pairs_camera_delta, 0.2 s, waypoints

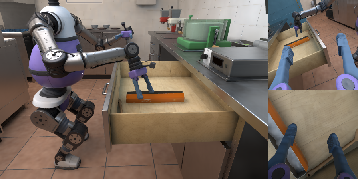R 54 17 802, 35 93 10, -64 31 -70, 73. L -78 -397 1273, -16 49 -86, -98 0 18, 100. Camera 428, 0 -91 -41

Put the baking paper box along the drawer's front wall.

R: position x=+25 y=-15 z=+32 rotation rx=-2.1 ry=-14.0 rz=-10.2 grip=+3
